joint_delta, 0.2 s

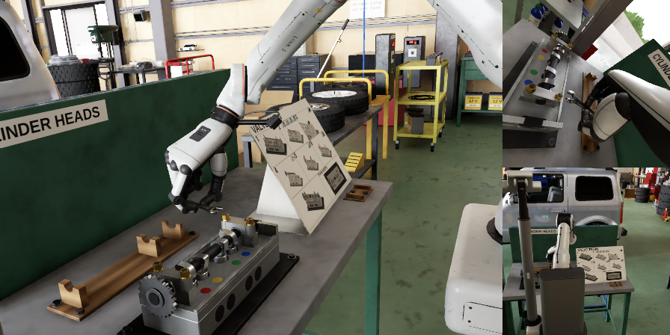R joints 11 35 95 38 58 -135, 691 26 118, 14 0 -99, 34 94 4, 0, tips 25 52 154, 26 82 156, 9 64 89, -14 62 79, -31 59 72. Torso joints 570. Base. Camera 151 724 476, 48 -83 -29, -87 -48 -6

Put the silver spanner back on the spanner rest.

R496439555504448591501t502510495i502488494m500500500r500500500l501500500 B500500500
